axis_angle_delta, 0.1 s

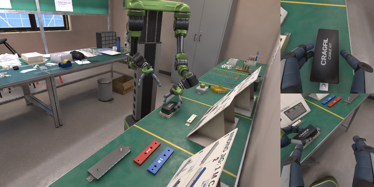R 469 -255 151, 74 -19 -65, -26 -97 0, 126, tips 0 -75 146, 12 74 147, -12 74 147. L 613 -158 46, 38 -60 -70, -86 -50 -4, 70, tips 0 44 146, 12 -43 147, -12 -43 146. Base. Camera 1439 -759 596, -82 37 -43, 39 92 5

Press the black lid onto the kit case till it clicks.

right position: 0.0 0.0 0.0; thumb: 0.0 0.0 0.0; index: 0.0 0.0 0.0; middle: 0.0 0.0 0.0
left position: -0.1 0.4 1.6; gripper: 9.2; thumb: 0.0 1.2 0.0; index: 0.0 -1.2 0.0; middle: 0.0 -1.2 0.0
base: 0.0 0.0 0.0
